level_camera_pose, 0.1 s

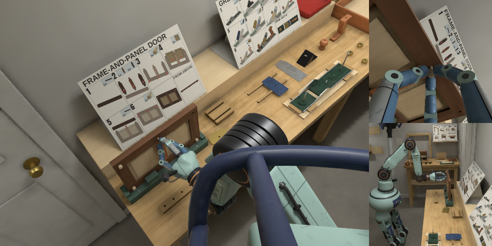R -148 803 473, -66 1 75, 65 -50 58, 9, tips 0 -12 146, 12 7 146, -10 6 147. Base. Camera 1890, -8 82 56, 100 10 0
R463701368434501575565450558009t500500500i500500500m500500500 B500500500

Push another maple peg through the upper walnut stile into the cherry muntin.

R462701369434501575565450558000t500504498i496498497m504497497
